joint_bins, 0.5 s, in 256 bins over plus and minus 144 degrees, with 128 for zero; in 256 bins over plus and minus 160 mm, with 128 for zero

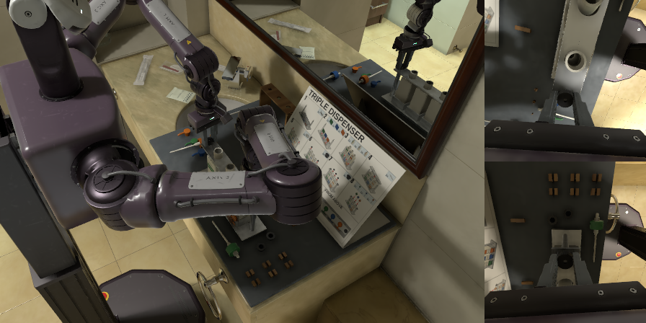R joints 101 36 -113 113 -72 1 70, 416 -133 172, 0 0 -100, -100 -9 0, 23. L joints 114 31 -129 116 -58 7 -93, 416 137 172, 0 0 -100, -99 -14 0, 24. Torso joints 787. Base. Camera 31 -716 1080, 35 58 -73, 87 -50 1

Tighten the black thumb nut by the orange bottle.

128 128 128 128 128 128 180 36 129 127 126 128 130 129 81 0 128 128 128 128
